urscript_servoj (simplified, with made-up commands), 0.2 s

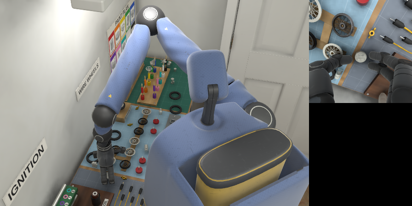R joints 117 -14 -107 123 -57 10 66, 365 249 5, 0 0 -100, -94 34 0, 40, tips 0 -32 159, 15 30 161, -15 31 160. Torso joints 560. Base. Camera -551 519 1249, 66 -36 -66, -47 -88 1
servoj([2.0381, -0.2430, -1.8600, 2.1477, -0.9934, 0.1745, 1.1490])
rq_move(187)
set_thumb([0.000, -0.032, 0.159])
set_index([0.015, 0.030, 0.161])
set_middle([-0.015, 0.031, 0.160])
set_torso([0.560])
set_base([0.000, 0.000, 0.0000])

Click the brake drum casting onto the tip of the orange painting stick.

servoj([2.0183, -0.2488, -1.8773, 2.1427, -0.9916, 0.1536, 1.1469])
rq_move(188)
set_middle([-0.015, 0.030, 0.160])
set_base([0.000, 0.000, -0.0002])
